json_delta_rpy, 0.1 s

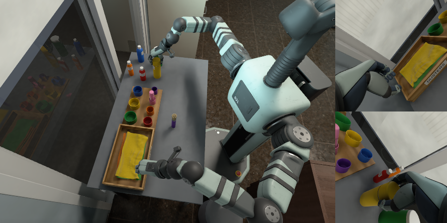R 378 -507 123, -1 1 -100, 95 -31 -1, 43, tips 13 11 104, 17 66 105, 3 67 105, -11 60 102. L 593 111 179, 12 -8 -99, -87 47 -14, 24, tips 12 -21 104, 17 -58 105, 3 -58 105, -10 -58 102. Base. Camera 576 306 971, -16 -47 -87, -95 30 1

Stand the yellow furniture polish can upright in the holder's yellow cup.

{"right": {"position": {"x": 0.8, "y": 0.7, "z": 14.2}, "grip": 0.35}, "left": {"grip": 0.31}}
